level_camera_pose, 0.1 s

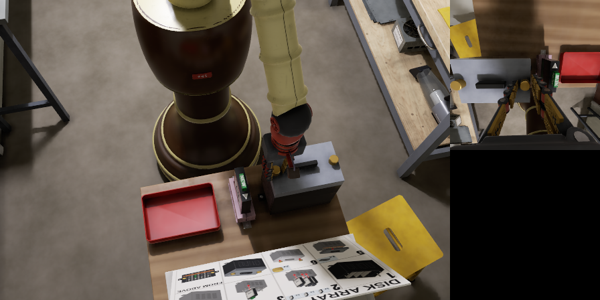R 120 1041 434, -2 100 0, -97 -2 -24, 34. Base. Camera 1260, -1 90 43, 100 2 0
R530760359498600500403498476034 B500500500

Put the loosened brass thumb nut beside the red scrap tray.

R530760359499600501401499511034
